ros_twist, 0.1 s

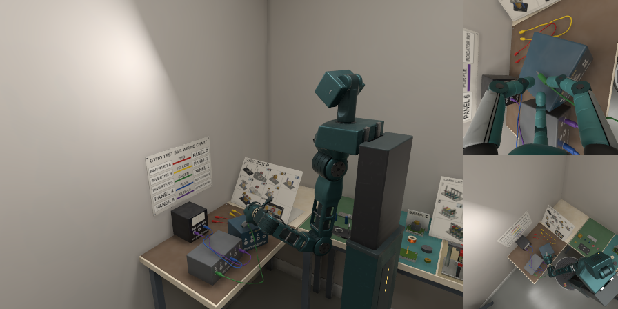R 387 142 154, 67 -30 -68, -63 28 -73, 25, tips 0 -20 152, 18 10 152, -18 10 153. Base. Camera -456 961 867, 72 -62 -31, -67 -75 -4

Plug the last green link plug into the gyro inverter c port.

twist: {linear: {x: 0.054, y: -0.027, z: -0.031}, angular: {x: 0.00, y: 0.01, z: 0.05}}
gripper: {position: 0.025}
thumb: {thumb_x: 0.000, thumb_y: 0.000, thumb_z: 0.000}
index: {index_x: 0.000, index_y: 0.000, index_z: 0.000}
middle: {middle_x: 0.000, middle_y: 0.000, middle_z: 0.000}
cmd_vel: {linear: {x: 0.000, y: 0.000}, angular: {z: 0.00}}
